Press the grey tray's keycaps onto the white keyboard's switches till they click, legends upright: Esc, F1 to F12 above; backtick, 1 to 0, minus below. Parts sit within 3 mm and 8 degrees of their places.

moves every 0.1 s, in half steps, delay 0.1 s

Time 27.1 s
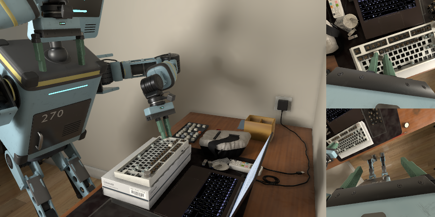C518 R430531434500600499439500421110e372513398 L499609479528590466418503442015e509550571

L474488384494464496500
L472492385492466494500
L471500389492466494500e471502364
L477508406492468494500e466500385
L483514430492470494500e468510411
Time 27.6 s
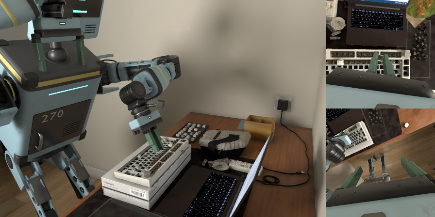C518 R430531434500600499439500420110e372513398 L492607451541586471439502421015e506549539

L489518453492476494500e476516441
L494516470494482496500
L497512484497490497500
L498514494
L501506497
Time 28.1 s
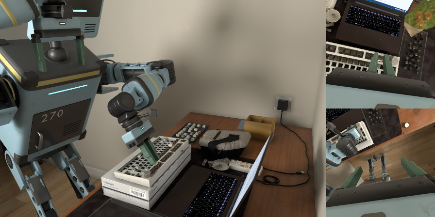C518 R430531434500600499439500421110e372512397 L490612442549583475454500411015e499552523

L501504502
hold
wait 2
L498502501
L496506499499502503500
L496512499
